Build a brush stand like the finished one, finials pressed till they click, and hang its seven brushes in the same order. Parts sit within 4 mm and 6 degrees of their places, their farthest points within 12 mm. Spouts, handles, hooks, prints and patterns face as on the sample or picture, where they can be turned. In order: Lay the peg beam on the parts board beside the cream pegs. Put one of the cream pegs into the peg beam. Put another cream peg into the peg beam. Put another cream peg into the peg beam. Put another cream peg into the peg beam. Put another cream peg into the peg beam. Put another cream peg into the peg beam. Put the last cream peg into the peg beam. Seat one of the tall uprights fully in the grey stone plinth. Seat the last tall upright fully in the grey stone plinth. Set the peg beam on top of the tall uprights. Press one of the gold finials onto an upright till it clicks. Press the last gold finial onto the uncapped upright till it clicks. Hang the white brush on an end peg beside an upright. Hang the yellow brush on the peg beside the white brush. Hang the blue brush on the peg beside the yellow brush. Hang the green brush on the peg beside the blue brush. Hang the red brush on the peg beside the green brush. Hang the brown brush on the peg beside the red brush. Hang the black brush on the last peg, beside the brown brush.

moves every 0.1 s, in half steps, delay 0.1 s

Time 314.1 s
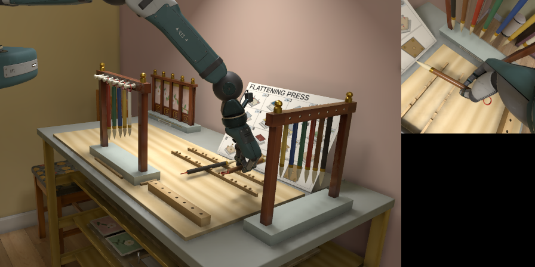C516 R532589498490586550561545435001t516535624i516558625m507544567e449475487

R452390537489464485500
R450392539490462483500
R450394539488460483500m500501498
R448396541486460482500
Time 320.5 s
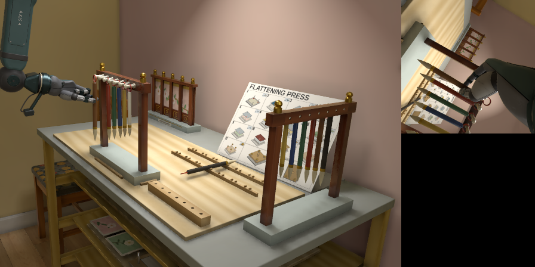C516 R419559547596528495507497600001t516535624i516558625m507545563e374453525

hold
R500500500
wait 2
R506500505496498496500
R509500509493498491500
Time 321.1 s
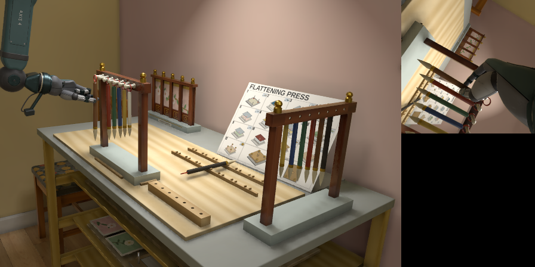C516 R419559548596528495506497600001t516535624i516558625m507545563e374453525

R511500509495498493500
R513500509
R513498509
R513500509
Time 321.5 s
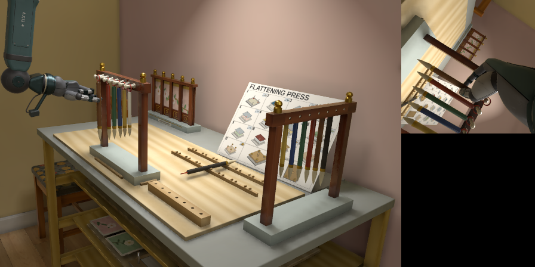C516 R422559550597524495505500600001t516535624i516558625m507545563e374454526

R515502512
R515506512
R511504509
hold
